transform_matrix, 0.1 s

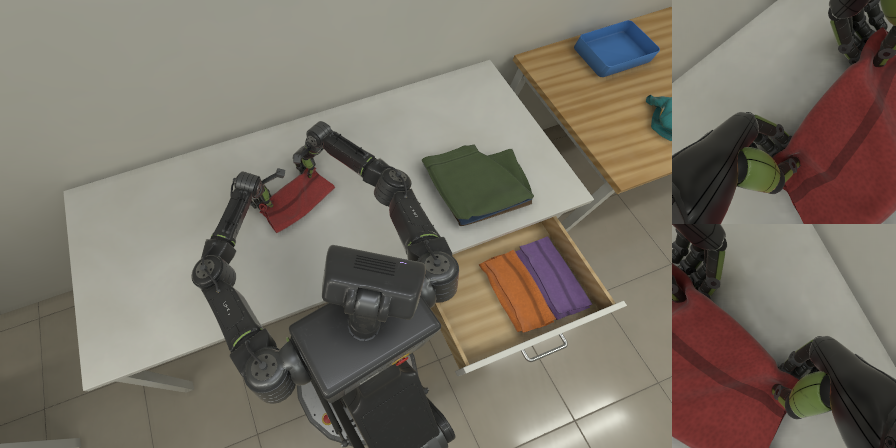R 637 -166 819, -33 -4 -94, 86 40 -32, 2, tips 18 42 122, 21 60 126, 3 58 125, -12 53 122, -28 54 109. L 599 16 819, -34 -6 -94, -94 12 33, 1, tips 25 -43 121, 30 -60 126, 4 -57 124, -13 -53 122, -27 -55 109. Base. Camera -111 122 2066, 38 -20 -90, -50 -87 -2
right matrix: -0.391 0.857 -0.335 0.637 0.915 0.402 -0.041 -0.166 0.100 -0.322 -0.942 0.819; gripper: 0.002; thumb: 0.018 0.042 0.122; index: 0.021 0.060 0.126; middle: 0.003 0.058 0.125; ring: -0.012 0.053 0.122; little: -0.028 0.054 0.109
left matrix: -0.090 -0.937 -0.336 0.599 -0.992 0.116 -0.057 0.016 0.093 0.328 -0.940 0.819; gripper: 0.001; thumb: 0.025 -0.043 0.121; index: 0.030 -0.060 0.126; middle: 0.004 -0.057 0.124; ring: -0.013 -0.053 0.122; little: -0.027 -0.055 0.109
base: 0.000 0.000 0.000

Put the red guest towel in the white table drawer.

right matrix: -0.390 0.856 -0.340 0.636 0.916 0.399 -0.046 -0.167 0.096 -0.329 -0.939 0.818; gripper: 0.000; thumb: 0.021 0.076 0.102; index: 0.019 0.034 0.114; middle: 0.004 0.046 0.120; ring: -0.012 0.051 0.121
left matrix: -0.091 -0.936 -0.339 0.599 -0.992 0.117 -0.057 0.016 0.093 0.331 -0.939 0.819; gripper: 0.000; thumb: 0.022 -0.075 0.102; index: 0.020 -0.038 0.115; middle: 0.005 -0.047 0.119
